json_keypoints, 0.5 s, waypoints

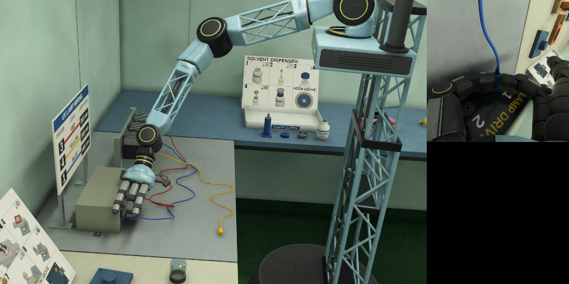R 700 507 40, 2 73 -68, -9 68 73, 5, tips 0 -16 157, 30 94 176, 0 12 160, -30 95 176. Camera 289 1747 898, 12 -91 -41, -99 -15 6
{"arm": {"points": [697.7, 419.0, 121.4, 701.2, 498.6, 30.7, 699.0, 515.4, 48.7], "thumb": [0.0, -16.3, 157.3], "index": [30.3, 94.5, 176.2], "middle": [0.0, 11.7, 159.9], "ring": [-30.3, 95.0, 176.2]}}

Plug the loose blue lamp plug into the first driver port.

{"arm": {"points": [711.1, 420.3, 122.0, 715.1, 501.4, 33.1, 713.3, 515.0, 47.6], "thumb": [0.0, 0.7, 146.4], "index": [30.3, 94.2, 176.3], "middle": [0.0, -15.9, 140.1], "ring": [-30.3, 94.4, 176.2]}}
